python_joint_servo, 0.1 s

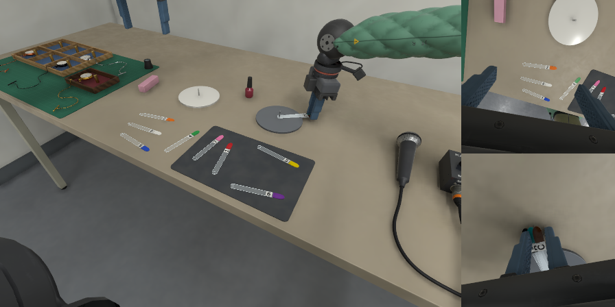R joints 108 18 -113 90 -70 72 -52, 806 65 820, -2 4 -100, -89 -46 0, 20. L joints 139 69 -124 103 108 -99 31, 683 519 1040, 0 0 -100, 0 -100 0, 110. Torso joints 460. Camera 138 38 1225, 67 30 -68, 40 -91 0
right.servo_j([1.892, 0.311, -1.964, 1.571, -1.221, 1.256, -0.909])
right.gripper.move(0.020)
left.servo_j([2.434, 1.200, -2.163, 1.801, 1.894, -1.722, 0.537])
left.gripper.move(0.110)
torso.move(0.460)

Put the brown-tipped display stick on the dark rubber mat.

pass
